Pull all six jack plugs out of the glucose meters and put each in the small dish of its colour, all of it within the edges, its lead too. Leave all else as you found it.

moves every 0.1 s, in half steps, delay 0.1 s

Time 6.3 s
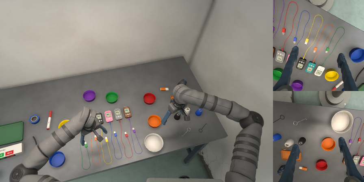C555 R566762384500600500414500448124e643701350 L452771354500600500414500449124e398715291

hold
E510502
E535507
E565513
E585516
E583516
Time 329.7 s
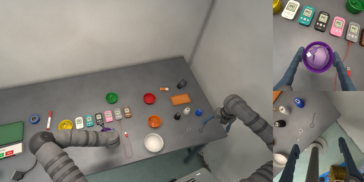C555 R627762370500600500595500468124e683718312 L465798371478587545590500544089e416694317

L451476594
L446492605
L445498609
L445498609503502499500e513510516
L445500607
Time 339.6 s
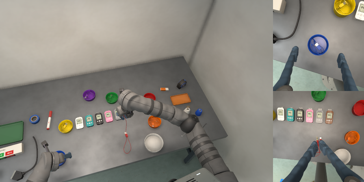C555 R494746378488598518585501553004e578714357 L402786326480594528591507540124e395719227

R503384493503482503500e508404501
R502426494
hold
R500490500500498500500
hold
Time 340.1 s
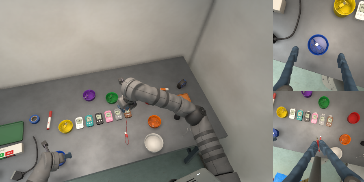C555 R495727377484597518579501561004e579702357 L402786326480594528591507540124e395719227

hold
hold
hold
hold
hold
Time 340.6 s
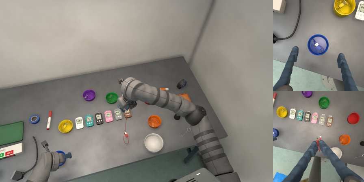C555 R495727377485597518579501561004e579701357 L402786326480594528591507540124e395719227

hold
hold
hold
hold
hold
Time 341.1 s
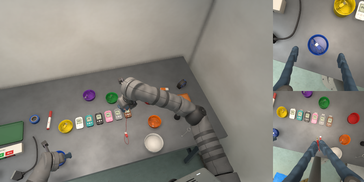C555 R495727377485597518579501561004e579701357 L402786326480594528591507540124e395719227

hold
hold
hold
R498472506
R495444511
R494422515
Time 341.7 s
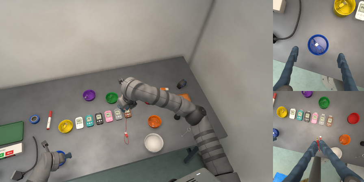C555 R495726377485597518579501561004e578701357 L402786326480594528591507540124e395719227

R494418515
R494418513e486426481
R495418511e488424477
R497426507
R498434504
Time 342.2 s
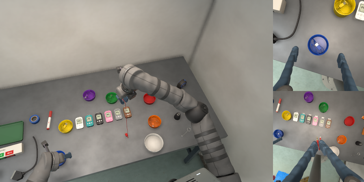C555 R493707380485597518579501561004e574683352 L402786326480594528591507540124e395719227

R500436504502500501500
R505430509
R511430515504500502500
R518436523506502502500
R525448533508502501500
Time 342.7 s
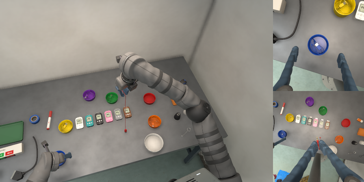C555 R494694382484597519579501561004e572674348 L402786326480594528591507540124e395719227

R532456542510502502500
R539466551511500500500
R546474561513500501500
R554482573514500502500
R561488581518502503500
